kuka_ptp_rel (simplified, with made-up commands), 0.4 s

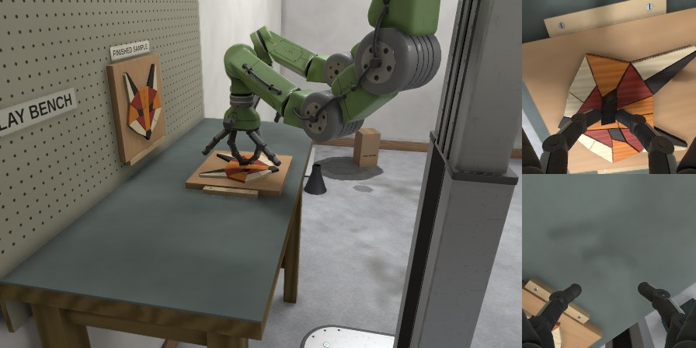R joints 30 -19 64 62 128 137 -127, 423 -393 85, 0 0 -100, -69 -72 0, 126, tips 18 -102 129, 18 104 128, -18 41 147, -18 -41 147. L joints -39 -4 39 73 127 139 -25, 407 -65 60, 0 0 -100, 98 -19 0, 126, tips 18 104 128, 18 -107 125, -18 -15 147, -18 15 147. Torso joints 797. Base. Camera 142 895 449, 20 -90 -39, -98 -22 0

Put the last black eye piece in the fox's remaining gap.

L: PTP_REL {A1 0.20, A2 0.69, A3 -2.11, A4 0.10, A5 1.67, A6 -2.32, A7 2.42}
